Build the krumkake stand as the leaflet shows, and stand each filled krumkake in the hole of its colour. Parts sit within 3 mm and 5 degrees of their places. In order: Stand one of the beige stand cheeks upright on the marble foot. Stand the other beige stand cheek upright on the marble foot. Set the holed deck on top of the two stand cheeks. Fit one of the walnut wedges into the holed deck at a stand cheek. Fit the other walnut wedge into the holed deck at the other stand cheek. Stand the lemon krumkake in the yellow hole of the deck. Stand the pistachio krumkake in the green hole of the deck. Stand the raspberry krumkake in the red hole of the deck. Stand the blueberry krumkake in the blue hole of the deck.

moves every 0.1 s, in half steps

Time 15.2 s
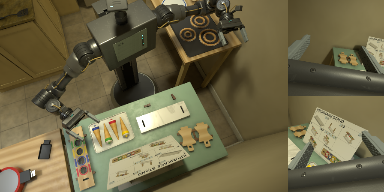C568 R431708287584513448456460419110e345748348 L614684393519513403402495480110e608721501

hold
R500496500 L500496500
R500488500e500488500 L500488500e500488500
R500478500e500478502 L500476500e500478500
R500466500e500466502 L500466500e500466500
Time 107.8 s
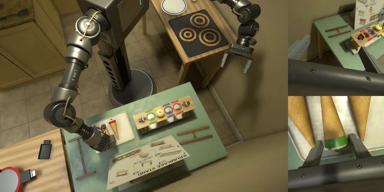C568 R436783285493598517593500536060e411665297 L616708367469550419406500535110e592663470

hold
R500500500500500500497
hold
R500500500500500500497
hold
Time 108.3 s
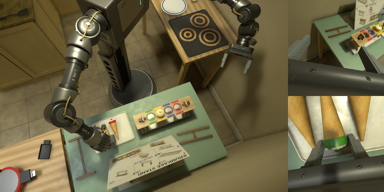C568 R436783285493598517593500536054e411665297 L616708367469550419406500535110e592663470

R500500502500500500497
hold
R498498500500500500497
hold
R500500500500500500497
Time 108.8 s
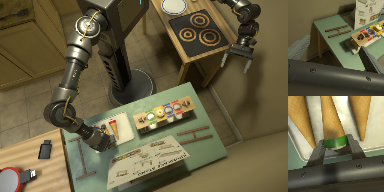C568 R436783285493598517593500536048e411665297 L616708367469550419406500535110e592663470

hold
hold
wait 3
R500492500
R500480500500500498500
R504464499499498496500
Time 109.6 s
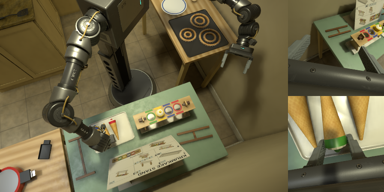C568 R436781285494598517593500537047e410664297 L616708367469550419406500535110e592663470

R510454498497494495500
R521448493495490489500
R533450490492484483500
R544456487490480478500
R552458483490476474500
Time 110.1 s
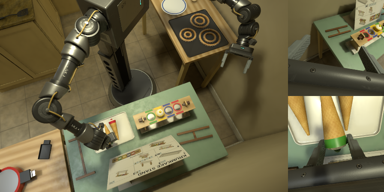C568 R444768282506599510587490549047e401658299 L616708367469550419406500535110e592663470

R553458481489476472500
R553458483487476472500
R554458485487476472500
R554456485487476472500
R556456484489476472500
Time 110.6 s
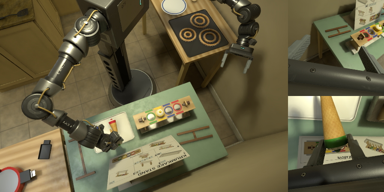C568 R458757278529596503569477568047e394655302 L616708367469550419406500535110e592663469

R553456483487476472500
R554456485487474472500
R552456487487474472500
R553456489489476470500
R554456493489476472500
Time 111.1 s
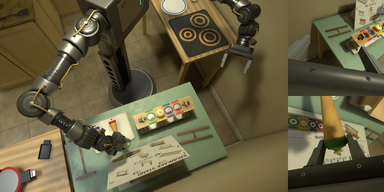C568 R472746274552586502546471584047e391654303 L616708367469550419406500535110e592663470

R556454503487476472500
R559452514487476472500
R557452523487476472500
R558452527487476472500
R558452529489474470500
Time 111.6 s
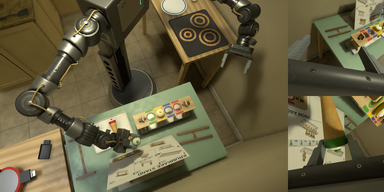C568 R487734278570571506519474595047e390654304 L616708367469550419406500535110e592663470

R557452530489474472500
R557452531487476472500
R559450531487476472500
R557452531489476472500
R556454534489476472500
